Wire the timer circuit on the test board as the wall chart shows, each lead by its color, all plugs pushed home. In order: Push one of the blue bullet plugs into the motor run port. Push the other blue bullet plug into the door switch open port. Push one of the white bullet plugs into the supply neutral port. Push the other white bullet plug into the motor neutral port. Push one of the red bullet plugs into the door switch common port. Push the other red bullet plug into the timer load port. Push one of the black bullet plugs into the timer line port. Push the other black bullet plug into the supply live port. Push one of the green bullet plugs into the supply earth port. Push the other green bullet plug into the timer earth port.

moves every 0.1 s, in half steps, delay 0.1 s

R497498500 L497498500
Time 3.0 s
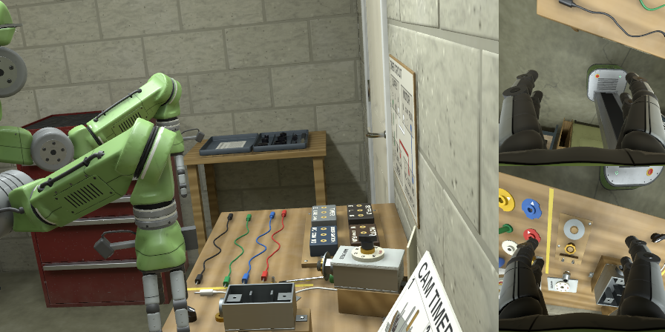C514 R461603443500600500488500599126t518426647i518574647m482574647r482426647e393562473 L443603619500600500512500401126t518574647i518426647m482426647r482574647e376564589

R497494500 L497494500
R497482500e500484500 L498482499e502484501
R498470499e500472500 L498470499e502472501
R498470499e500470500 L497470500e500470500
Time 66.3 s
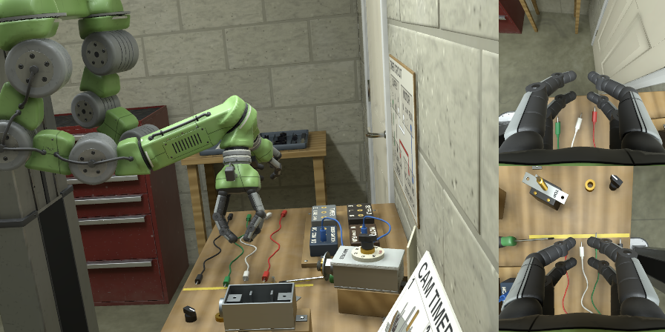C514 R485609533495593463401500513016t518484647i518516647m482517647r482483647e413563546 L503608640526568569596491474016t518516647i518484647m482484647r482517647e420577634

L485538446532518494500
L485540449532518494500
L484546451531518495500
L484550454531518495500
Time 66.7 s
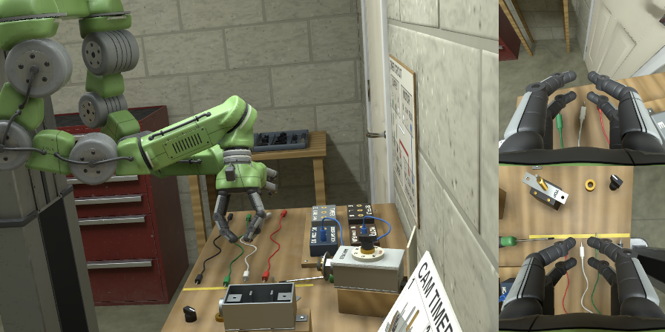C514 R485609533495593463401500513016t518484647i518516647m482517647r482483647e413563546 L501615630536551578592494461016t518516647i518484647m482484647r482517647e419580632

L487548458528516496500
L489540464522514497500
L493524480512508497500
hold
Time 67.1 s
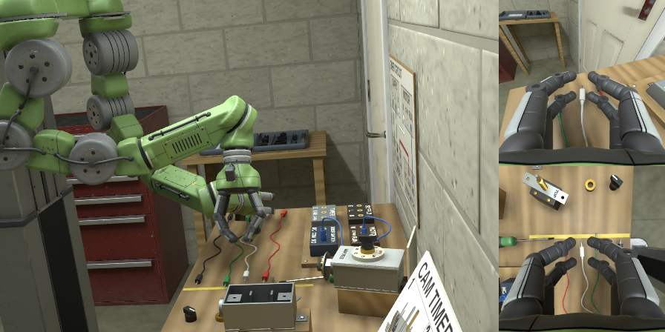C514 R485609533495593463401500513016t518484647i518516647m482517647r482483647e413563546 L498624622546534582587500451016t518516647i518484647m482484647r482517647e420583627

hold
hold
hold
hold
L499500502
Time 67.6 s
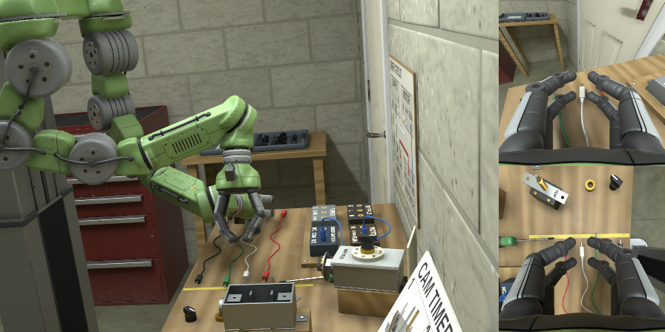C514 R485609533495593463401500513016t518484647i518516647m482517647r482483647e413563546 L498624622547534582587500451016t518516647i518484647m482484647r482517647e420583627

hold
L499500502
Le495514504
Le495514504
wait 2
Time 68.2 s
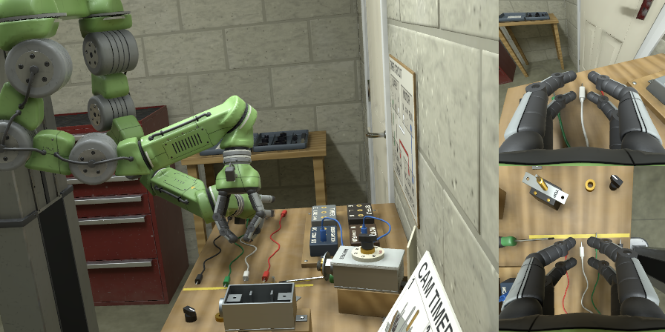C514 R485609533495593463401500513016t518484647i518516647m482517647r482483647e413563546 L499624622547534582587500451016t518516647i518484647m482484647r482517647e420585627

L500512503500502500500
L500524503
L500522503
L499514502499500502500
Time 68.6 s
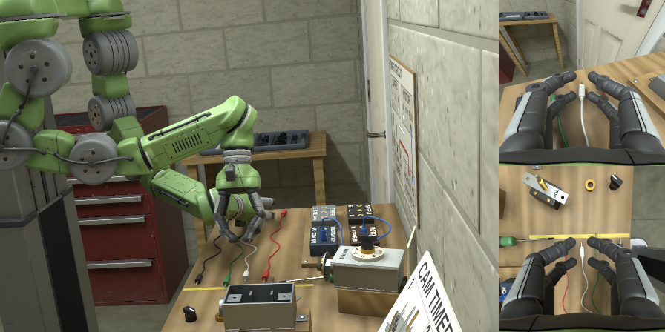C514 R485609533495593463401500513016t518484647i518516647m482517647r482483647e413563546 L499627622547534581587500450016t518516647i518484647m482484647r482517647e420585627

hold
hold
Lt500496500i500503500m500502500r500497500
Lt500494500i500505500m500504500r500495500
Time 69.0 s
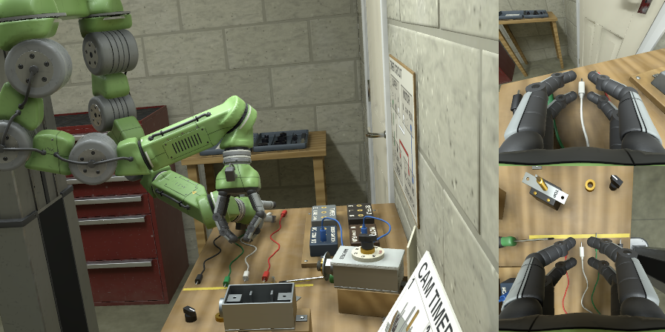C514 R485609533495593463401500513016t518484647i518516647m482517647r482483647e413563546 L499628622547535581587500450016t518516647i518484647m482485646r482517647e420585627

Li500505500
Lt500494500i500505500m500505500r500494500
Lt500494500i500505500m500505500r500493499
Lt500494500i500505500m500505500r500493499
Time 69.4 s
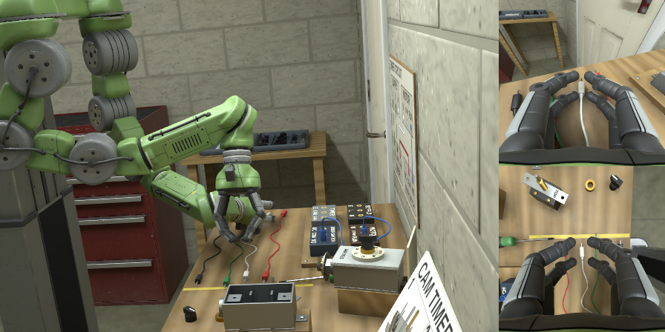C514 R485609533495593463401500513016t518484647i518516647m482517647r482483647e413563546 L499628622547535581587500450003t518509647i518489647m482489647r482515648e420585627

L498500503499500502500i500505500m500505500r500492499
L498488506486494505500i500505500m500505500r500493499
L500476507472490507500t500497499i500503499m500502499r500496499
L501470506466488509500t500494498i500507497m500507497r500493497
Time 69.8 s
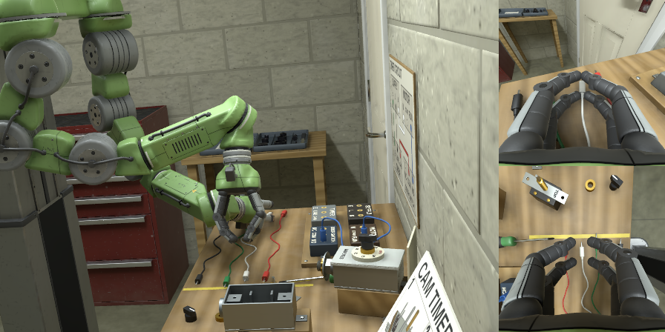C514 R485609533495593463401500513016t518484647i518516647m482517647r482483647e413563546 L499628623545538580587499451000t518505648i518492648m482491647r482511648e420585628

L499474502466486509500t500489495i500514493m500514493r500486493
L500478497464486508500t500485492i500521489m500520489r500479489
L500482497464486508500t500484492i500522488m500521489r500479489
L500484497464486508500t500485492
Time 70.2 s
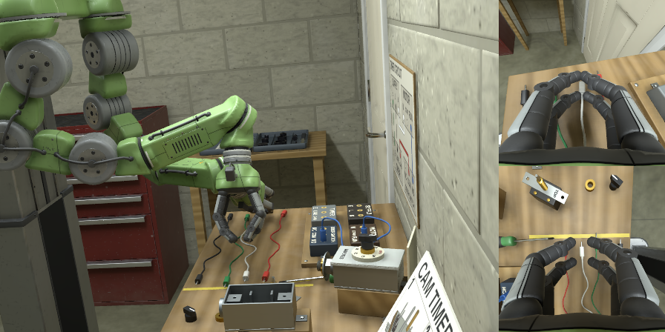C514 R485609533495593463401500513016t518484647i518516647m482517647r482483647e413563546 L499623623535560571592494460000t518504647i518493647m482492647r482509647e420582630

R499500502497500500500 L498486496466486509500
R498508506484498501500 L498486496466488509500
R500516510470498503500 L498488496466488509500
R500518513464500505500 L498490496464486508500
